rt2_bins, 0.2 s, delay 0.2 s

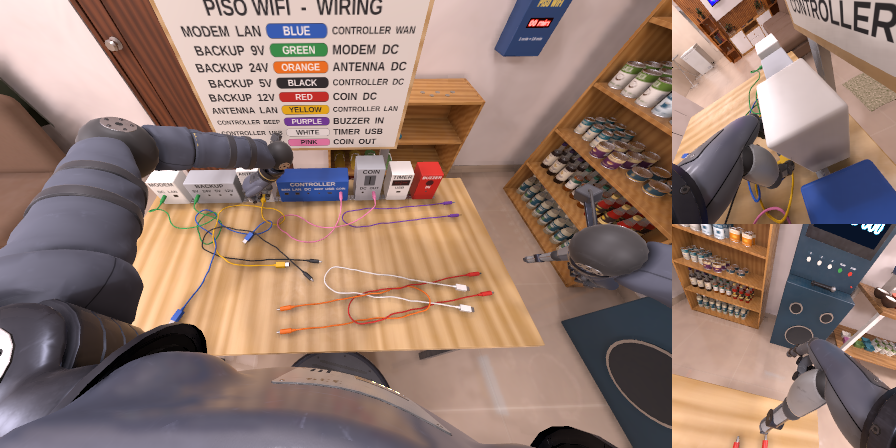R 450 -421 163, 34 3 -94, 10 -100 0, 72, tips 15 -12 123, 15 106 124, 6 43 74, -10 40 66, -21 39 60. L 574 377 54, 13 1 -99, 30 -95 3, 10, tips 14 -34 123, 23 -59 125, 7 -60 125, -10 -43 56, -22 -42 51. Base. Head 13 54. Camera 119 16 623, 57 13 -81, 22 -97 0

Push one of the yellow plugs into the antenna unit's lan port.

0 128 128 128 128 128 128 65 128 128 128 128 128 128 128 128 128 128 128 128 128 128 128 129 129 127 129 126 127 255 130 128 128 128 128 128 128 128 128 128 128 128 128 128 128 128 128 128 128 128
